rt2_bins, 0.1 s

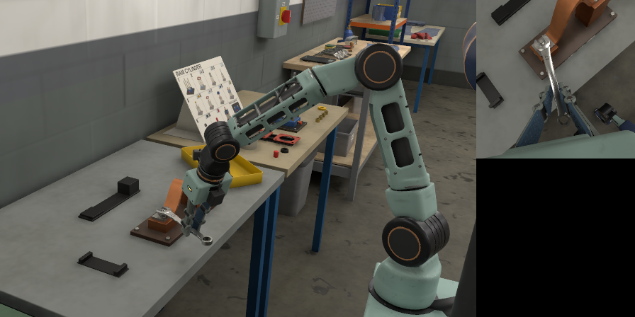R 542 6 70, 32 -21 -92, -50 -87 3, 17. Base. Camera 75 1034 704, 31 -88 -37, -93 -35 7

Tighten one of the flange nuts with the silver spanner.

0 132 133 128 128 127 115 254 128 128 128
